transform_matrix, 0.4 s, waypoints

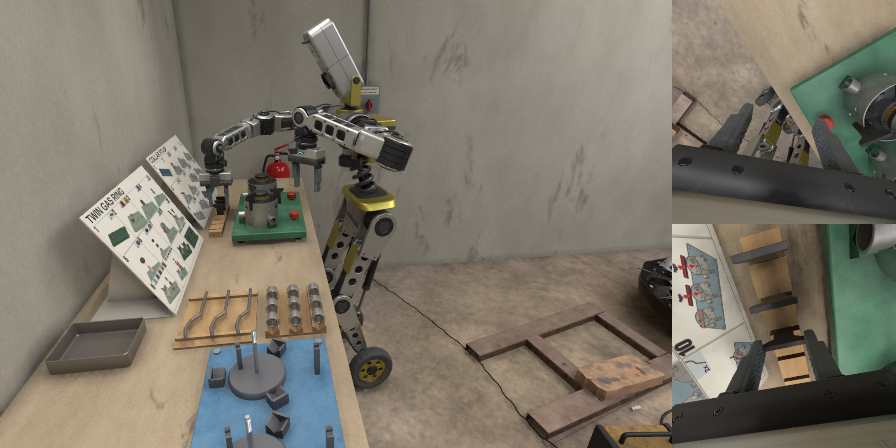R 556 11 69, 0 0 -100, -99 17 0, 47. L 290 310 205, 0 0 -100, 60 -80 0, 71. Base. Camera 562 1429 571, -29 -87 -40, -95 31 1
right matrix: -0.165 -0.986 -0.002 0.556 -0.986 0.165 -0.002 0.011 0.003 0.002 -1.000 0.069; gripper: 0.047
left matrix: 0.802 0.598 0.003 0.290 0.598 -0.802 0.004 0.310 0.005 -0.001 -1.000 0.205; gripper: 0.071
base: 0.000 0.000 0.000

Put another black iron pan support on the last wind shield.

right matrix: -0.167 -0.986 -0.001 0.538 -0.986 0.167 -0.002 0.007 0.002 0.001 -1.000 0.146; gripper: 0.037
